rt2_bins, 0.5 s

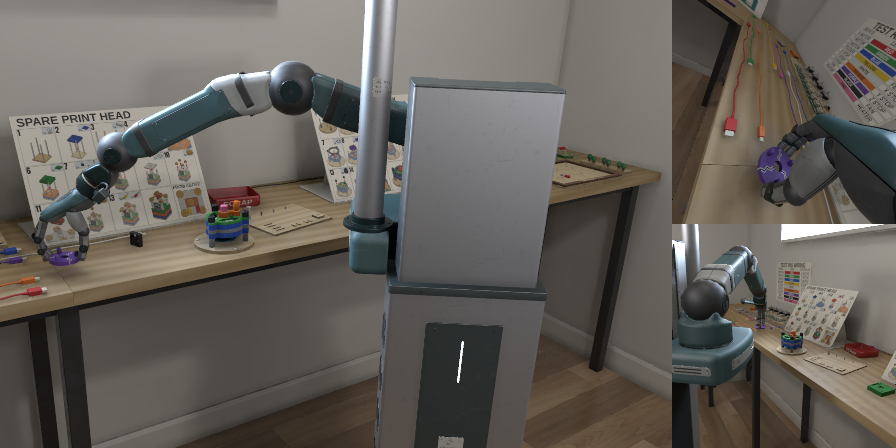R 26 765 45, 0 0 -100, -2 100 0, 51, tips 15 15 124, 24 80 126, 6 81 126. Base. Camera -1191 221 558, 94 1 -33, 2 -100 4

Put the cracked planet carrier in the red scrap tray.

0 139 115 134 128 128 125 159 128 128 128 128 128 128 128 128 128 128 128 128
